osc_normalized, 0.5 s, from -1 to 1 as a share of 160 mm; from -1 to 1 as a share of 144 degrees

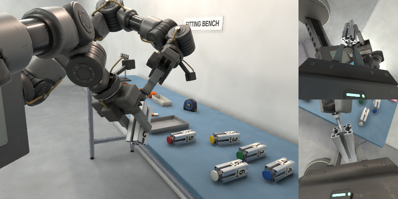R 468 201 193, 33 52 -79, 95 -17 28, 40. L 460 266 270, -25 -75 -62, 47 -65 60, 28. Camera 692 -336 419, -34 91 -26, 94 35 2

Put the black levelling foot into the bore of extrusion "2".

[0.000, 0.000, 0.000, 0.000, 0.000, 0.000, 0.46, -0.006, 0.021, 0.026, 0.000, 0.000, 0.000, 1.00]
